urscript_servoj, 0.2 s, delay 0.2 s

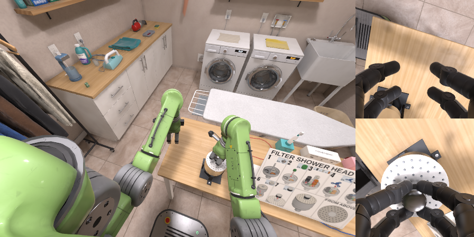R joints -19 -26 75 68 111 158 161, 427 -76 1041, 0 0 -100, 86 -51 0, 4, tips 19 -10 145, 18 10 145, -18 9 145, -18 -9 145. L joints -5 -28 90 54 66 -154 -94, 458 164 1073, 0 0 -100, 97 26 0, 37, tips 18 26 146, 18 -27 146, -18 -25 146, -18 25 146. Torso joints 837. Base. Camera 105 24 1679, 60 20 -77, 32 -95 0
servoj([-0.3361, -0.4549, 1.3107, 1.1787, 1.9423, 2.7597, 2.8153]) # right
rq_move(248) # right
set_thumb([0.019, -0.010, 0.145]) # right
set_index([0.018, 0.010, 0.145]) # right
set_middle([-0.018, 0.009, 0.145]) # right
set_ring([-0.018, -0.009, 0.145]) # right
servoj([-0.0909, -0.4895, 1.5666, 0.9355, 1.1434, -2.6950, -1.6435]) # left
rq_move(181) # left
set_thumb([0.018, 0.026, 0.146]) # left
set_index([0.018, -0.027, 0.146]) # left
set_middle([-0.018, -0.025, 0.146]) # left
set_ring([-0.018, 0.025, 0.146]) # left
set_torso([0.837])
set_base([0.000, 0.000, 0.0000])

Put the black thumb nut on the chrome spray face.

servoj([-0.3344, -0.4565, 1.3159, 1.1686, 1.9562, 2.7445, 2.7627]) # right
rq_move(240) # right
set_thumb([0.019, -0.012, 0.145]) # right
set_index([0.018, 0.012, 0.145]) # right
set_middle([-0.018, 0.012, 0.145]) # right
set_ring([-0.018, -0.012, 0.145]) # right
servoj([-0.0908, -0.4884, 1.5663, 0.9344, 1.1435, -2.6951, -1.6435]) # left
rq_move(180) # left
set_middle([-0.018, -0.026, 0.146]) # left
set_ring([-0.018, 0.026, 0.146]) # left
set_base([0.000, 0.000, 0.0001])
